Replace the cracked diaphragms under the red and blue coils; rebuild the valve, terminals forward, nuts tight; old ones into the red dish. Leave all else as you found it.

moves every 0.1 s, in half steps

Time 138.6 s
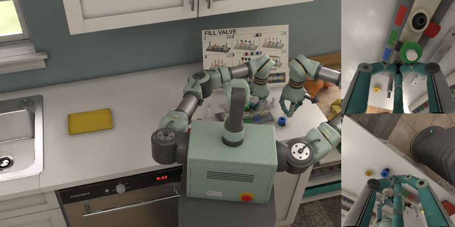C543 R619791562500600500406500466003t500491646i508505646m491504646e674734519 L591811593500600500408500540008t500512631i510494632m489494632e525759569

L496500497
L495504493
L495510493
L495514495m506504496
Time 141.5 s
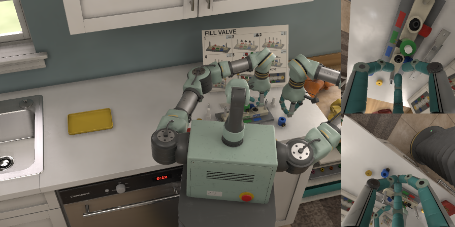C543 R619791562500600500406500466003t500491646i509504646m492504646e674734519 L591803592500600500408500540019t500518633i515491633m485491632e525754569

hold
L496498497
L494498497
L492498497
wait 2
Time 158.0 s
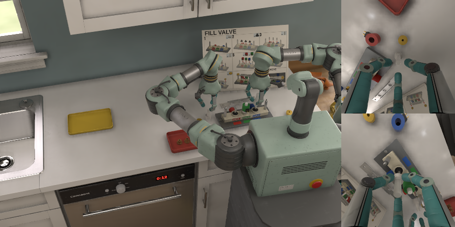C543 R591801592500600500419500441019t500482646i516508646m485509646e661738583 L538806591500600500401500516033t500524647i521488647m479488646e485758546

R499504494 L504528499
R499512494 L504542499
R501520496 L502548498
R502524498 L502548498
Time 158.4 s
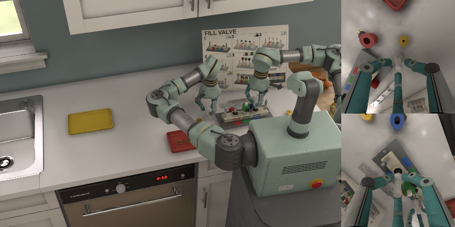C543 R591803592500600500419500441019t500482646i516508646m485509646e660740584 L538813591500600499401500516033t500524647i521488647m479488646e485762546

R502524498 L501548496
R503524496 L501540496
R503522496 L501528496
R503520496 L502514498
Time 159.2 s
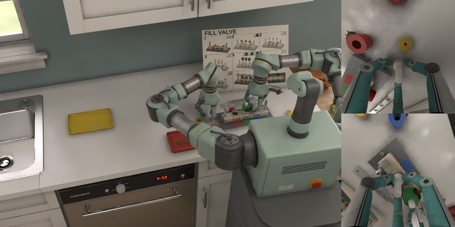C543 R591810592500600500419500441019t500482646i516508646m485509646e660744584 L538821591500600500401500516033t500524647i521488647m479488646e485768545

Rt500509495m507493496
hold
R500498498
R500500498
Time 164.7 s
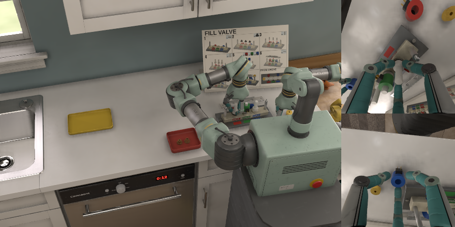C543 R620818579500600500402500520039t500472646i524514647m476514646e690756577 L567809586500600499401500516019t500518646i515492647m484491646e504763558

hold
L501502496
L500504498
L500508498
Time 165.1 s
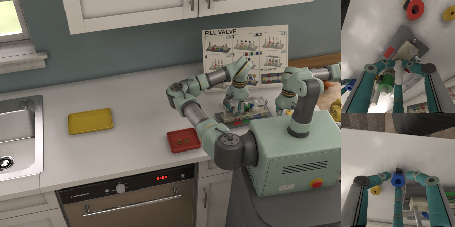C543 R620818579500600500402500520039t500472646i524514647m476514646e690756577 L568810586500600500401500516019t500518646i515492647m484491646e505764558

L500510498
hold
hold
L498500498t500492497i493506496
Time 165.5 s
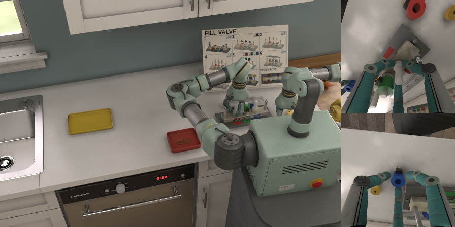C543 R620818579500600500402500520039t500472646i524514647m476514646e690756577 L568811586500600500401500516019t500519646i515492646m484491646e505765558

hold
Lm506505497
Rt500503501i496498500m503499501 Lt500493498i494505497m505504498
Rt500504501i495497500m504498501 Lt500498499i498502499m502501499
R498498498t500504500i495497500m504498500 L498498498t500501500i501500500m499500500
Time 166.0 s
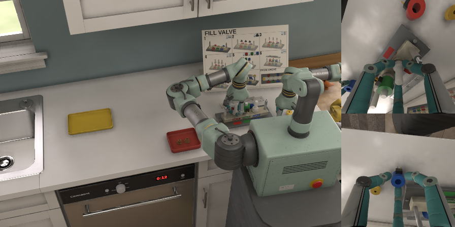C543 R620818579500600500402500520033t500475647i521512647m478513647e690756577 L568811586500600500401500516020t500519647i515492646m484491646e505765558

Rt500506500i495497500m505497500 Lt500502500i502499500m498499500
Rt500506500i495497500m505497500 Lt500503500i503498500m497498500
Rt500502500i499499500m501499500 Lt500504500i504498500m496498500
R500496498t500503498i495497497m505497497 L501494496t500507500i508495500m494496500
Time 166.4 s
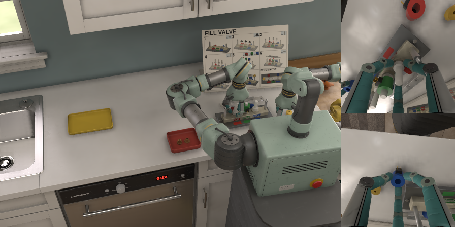C543 R620818579500600500402500520029t500478647i519511648m480512648e690756577 L568811586500600500401500516028t500523647i518490646m480489646e504765558

R498484498t500506497i490495495m510495495 L500476498
R498466500t500509496i487493494m513493494 L500454498
R494444501i488493494 L498434498
R488432502m511494495 L497424495500498500500m499499501
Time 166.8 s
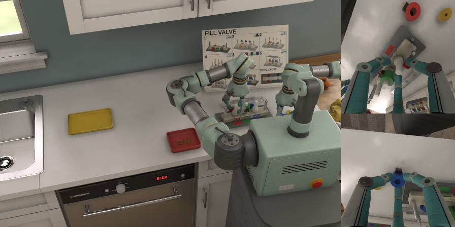C543 R619812580500600500402500520026t500479647i518510647m481511647e690753577 L568804586500600500401500516039t500528647i524486646m476486646e505760559

R475420506e470444507 L491424490500490500500
R459414514i489494495 L480432485500478500500
R440416523 L455452468500458500500
R422426530 L431476452500442500500
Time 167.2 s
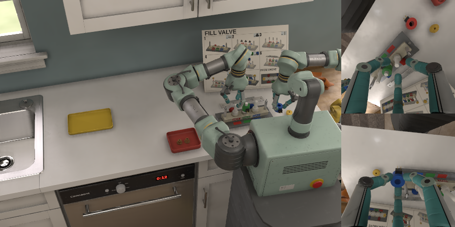C543 R612798583500600500402500520026t500479647i518510647m481511647e683743579 L563793583500600500400500500040t500528647i525486646m475486647e502753557

R412442532 L409512436500434500500
R409458534 L402542429500430500500e403550434
R420476530 L413568435500430500500e418564434
R433490528 L433580449498432502500
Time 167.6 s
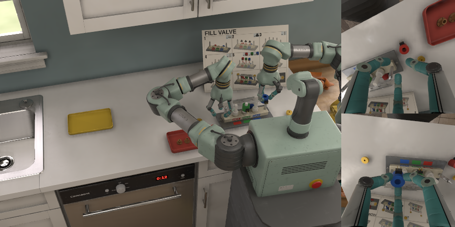C543 R597792589500600499402501520026t500479647i518510647m481511647e668737582 L547801572501600500409501459040t500528647i525486646m475486647e487761547

R452500521 L461576467498442502500
R467510515 L481564483498454502500
R485508508 L495540493500472500500
L501518496
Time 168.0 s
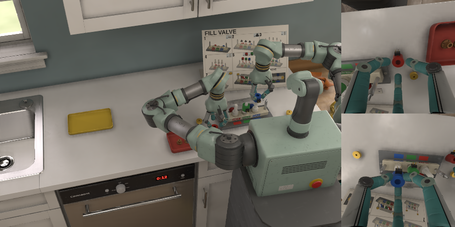C543 R591793592500600500402500520026t500479647i518510647m481511647e661738583 L543812569501600499423500437040t500528647i525486646m475486647e482771541

R500498498t500509496i490493495
hold
hold
hold
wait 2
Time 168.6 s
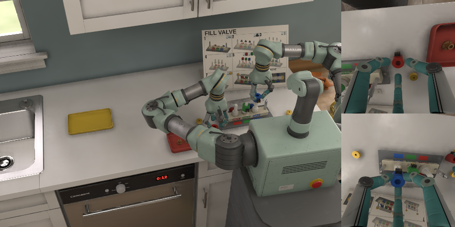C543 R591793592500600500402500520026t500479646i518510647m481511647e660738583 L543812569501600500423500436040t500528647i525486646m475486647e482772541

R504496499 L504496499
hold
hold
R503498496 L502498498
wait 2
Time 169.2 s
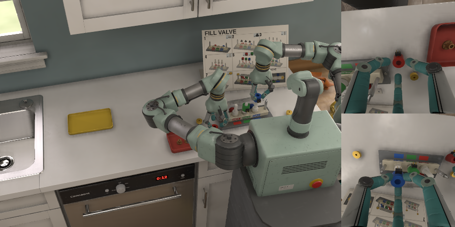C543 R591793592500600500402500520026t500479646i518510647m481511647e661738583 L543812569501600500423500436040t500528647i525486646m475486647e482772541

R502500498 L500510498
R502504498 L500522500502502502500
R500514498 L500524500
R501524496 L500516500
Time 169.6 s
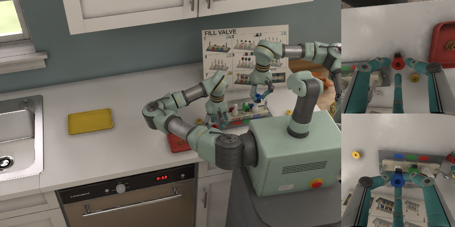C543 R591794592500600500402500520026t500479646i518510647m481511647e661738583 L543815569500600500422500437040t500528647i525486646m475486647e482773541

R501532496 L500512498
R502534498m510493495 L501514496
R502534498 L503512496
R503534496
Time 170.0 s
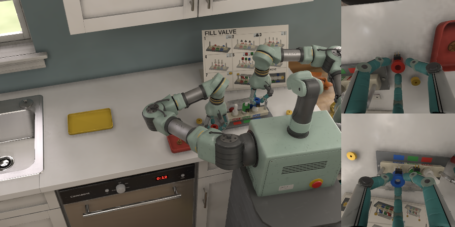C543 R591800592500600500402500520026t500479646i518510647m481511647e661743584 L543818569500600500422500437040t500528647i525486646m475486647e482775540

R503526496
R502518498
hold
hold
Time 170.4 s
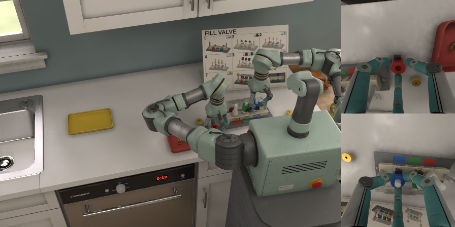C543 R591804592500600500402500520026t500479646i518510646m481511646e661745584 L543818569500600500422500437040t500528647i525486646m475486647e482775540

hold
Rt500504498i495496498m505497498 Lt500495500i496502500m505503500
Rt500501500i499500500m501500500 L500498500
Rt500499500i501501500m499501500 Lt500495500i496502500m505503500
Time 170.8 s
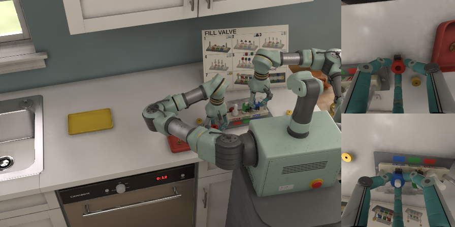C543 R591804592500600500402500520028t500478647i518511647m480511647e661745584 L543818569500600500422500437032t500523647i522488647m479488647e482775540

Rt500497500i502501500m498501500 Lt500495500i496502500m505503500
Rt500496500i503502500m497502500 L502498498t500495500i496502500m505503500
R503494496t500492500i508504500m493504500 L502496498t500499500i499500500m502501499
R501476496500498500500t500485500i514508500m487508500 L502482498t500496498i495502498m506504497
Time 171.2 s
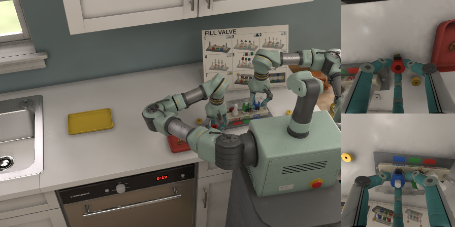C543 R591804592500600500402500520040t500471647i524514647m475514647e661746585 L543818569500600500422500437029t500522648i520488647m481489648e482775540

R502458500500494500500t500486500i514508500m488507500 L502466498t500492496i491505496m510506495
R501448506500472500500 L506446501t500490495i488507494m512507494
R499448516500446500500 L512432504t500491496i489507495
R497456532500412500500m498501500 L522418512m511508494
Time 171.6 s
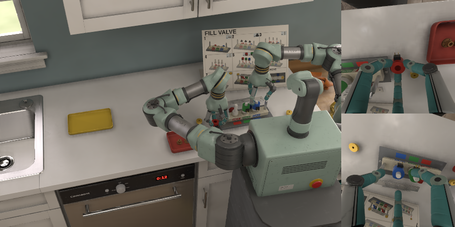C543 R591796594500600500400500499065t500459647i535520647m465520647e660740584 L544809570500600500422500437026t500521646i519489646m482489647e483770542

R496466548500388500500 L533410520
R496480562500376500500 L549412532
R494494572500372500500 L562418541498500500500
R494510576500372500500 L571434548
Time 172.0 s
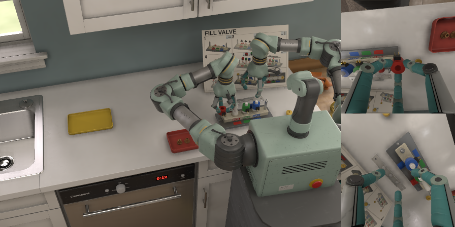C543 R589794605501600499426500432066t500459647i536521647m465520647e657733583 L552794576500600500422500437026t500521646i519489646m482489647e490759550

R494524574502370500500 L577452551
R496534560502370500500 L571474546500502500500
R497540546502372502500 L564490541
R498540526500392500500 L548506530
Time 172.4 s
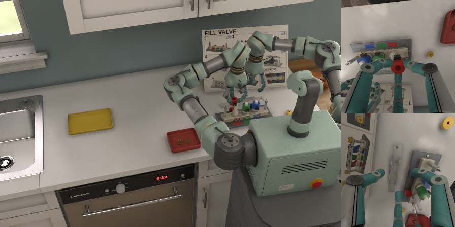C543 R588800616500600499495499400066t500459647i536521647m465520647e651735583 L564790585500600499422499438026t500521646i519489646m482489647e503753558

R500536514500420500500 L531516519
R499522504502452500500 L517514509
hold
L502500498
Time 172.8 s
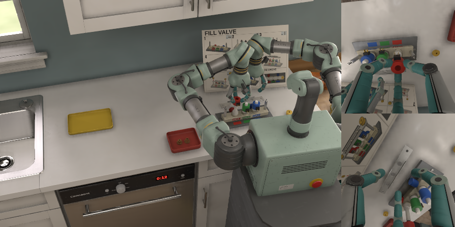C543 R588804617500600500523500403066t500459647i536521647m465520647e650737584 L567793587500600499422499438026t500521646i519489646m482489647e507755560

hold
hold
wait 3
L499498496
hold
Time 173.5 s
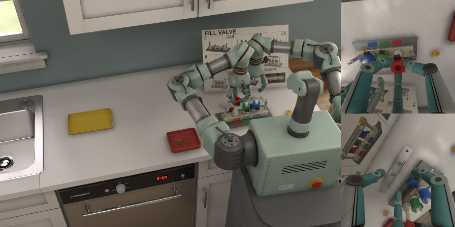C543 R588804617500600500523500403066t500459647i536521647m465520647e650737584 L567793587500600499422500438026t500521646i519489646m482489647e507755560

L501496496
Li490508495m510507495
hold
hold
L502500498
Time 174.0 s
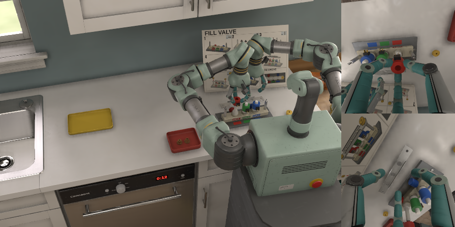C543 R588804617500600500523500403066t500459647i536521647m465520647e650737584 L567793587500600499422500438026t500521646i519490646m482489647e507755560

L502506498500502500500
L502516498
L501526496
L501532496
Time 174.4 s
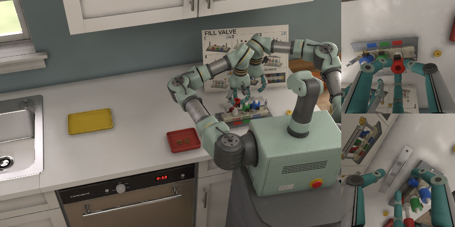C543 R588804617500600500523500403066t500459647i536521647m465520647e650737584 L567796587500600499421499438026t500521646i519490646m482489647e507757560

L501532496
L500534498
L500532498
L500526498
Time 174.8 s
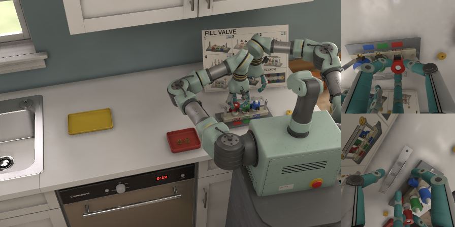C543 R588804617500600500523500403066t500459647i536521647m465520647e650737584 L567802587500600499421499438026t500521646i519490646m482489647e506762559

L500518498
hold
Lm509508495
hold
hold
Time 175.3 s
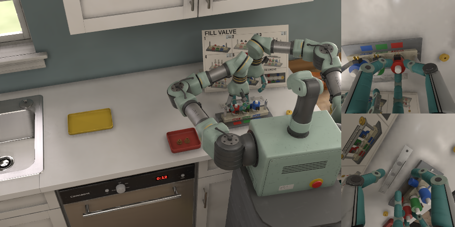C543 R588804617500600500523500403066t500459647i536521647m465520647e650737584 L567804587500600499421500438026t500521646i519490646m482490646e506764559

R498502498 Lt500495498i495504498m505504498
R496504497 Lt500499500i500500501m500499500
R495508495 Lt500501500i501499500m499499500
R495510495 L501498496t500503500i502499500m498499500
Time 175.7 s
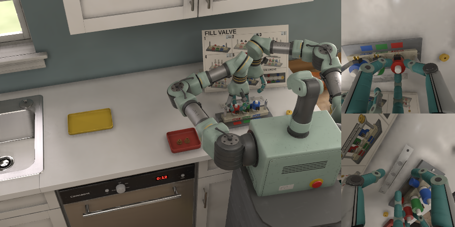C543 R587805617500600500523500403066t500459647i536521647m465520647e649738584 L567804587500600499421500438030t500523647i520489647m481488647e506764559

R493512495 Lt500504500i503498500m497499500
R493512495 L500494498t500505500i505498500m495498500
R490514496 L500476498i503498500
R488514496 L496456497
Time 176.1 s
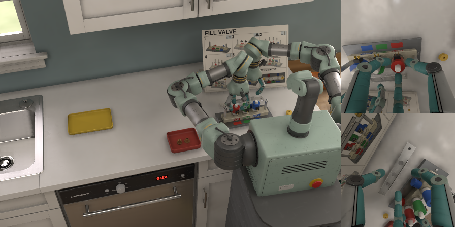C543 R586808617500600500523500403066t500459647i536521647m465520647e648739584 L567803587500600499421499438039t500528647i524487647m476487647e506763559

R487516494 L481446495m499499500
R487518494 L459450493
R489520494 L426464492
R489518494 L398480489
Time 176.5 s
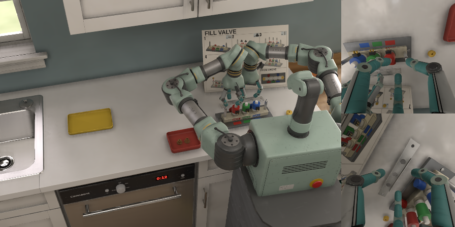C543 R584812616500600500523500403066t500459647i536521647m465520647e646742584 L559795586500600499421500438040t500528647i524486647m476486647e501757557

R489516494 L374498488
R489514494 L364514486500498500500
R491512494e486512500 L373528485e413524427
R492510497 L390536488
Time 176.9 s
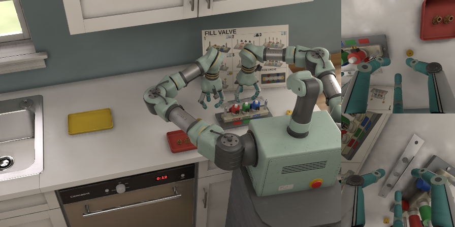C543 R581815616500600500523500403066t500459647i536521647m465520647e644744584 L536798584501600500422500438040t500528647i524486647m476486647e484757545

R494508497 L420540491
R496508497 L448538494
L474526496
hold
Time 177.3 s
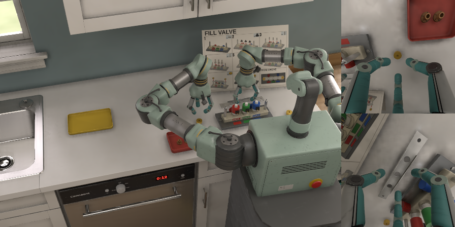C543 R580816616500600500523500403066t500459647i536521647m465520647e643745584 L526804583500600499422500438040t500528647i524486647m476486647e477762537

hold
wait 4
L504496499
hold
hold
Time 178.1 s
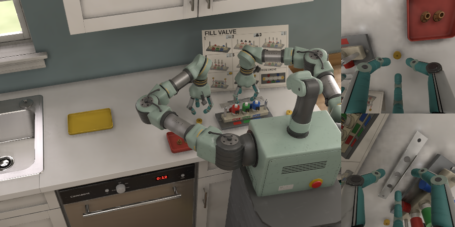C543 R580816616500600500523500403066t500459647i536521647m465520647e643745584 L526804583500600499422500438040t500528647i524486647m476486647e477762537

hold
R503510496
R503522496
R503524496
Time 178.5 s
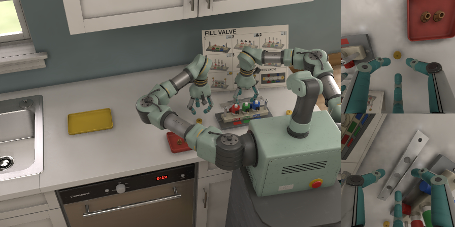C543 R580819616500600500523500403066t500459647i536521647m465520647e643746585 L526804583500600499422500438040t500528647i524486647m476486647e477762537

R502516498
R504512499500500502500
R505514497
hold
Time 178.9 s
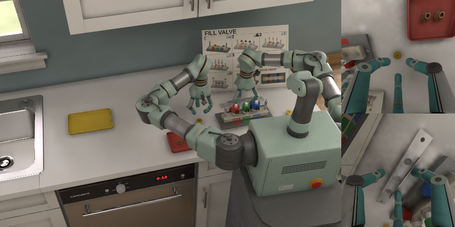C543 R580822616500600500523500403066t500459647i536521647m465520647e643748585 L526804583500600499422500438040t500528647i524486647m476486647e477762537

R503504496500500500500
R502500498
hold
hold
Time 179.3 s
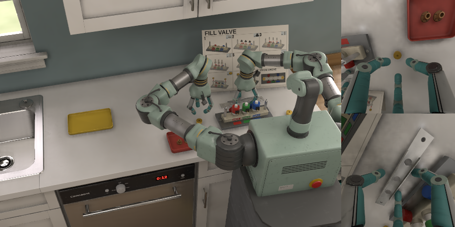C543 R580822616500600500523500403066t500459647i536521647m465520647e643749585 L526804583500600499422500438040t500528647i524486647m476486647e477762537

Rt500510500i502501500m509495500
Rt500516502i495497500m511494500
Rt500516501i487493500m513493499
Rt500515499m513492498
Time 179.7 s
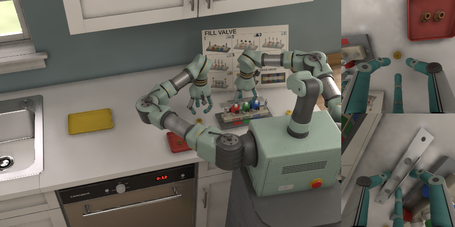C543 R580822616500600500523500403044t500473648i529517647m475516647e643749585 L526804583500600499422500438040t500528647i524486647m476486647e477762537

Rt500520496i492496499m513491497
Rt500521495i494494499m511490497
Rt500523493i493491497m508488496
Rt500526489i492487496m505485495
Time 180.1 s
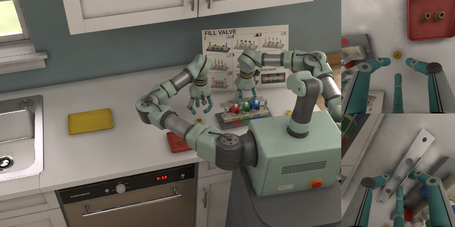C543 R580822616500600501523501403038t500477650i526518648m478517648e643748585 L526804583500600499422500438040t500528647i524486647m476486647e477762537

Rt500530485i491484495m502483495
R503502494t500531483i490480493m499483495
Ri490477492m499484495
hold
hold
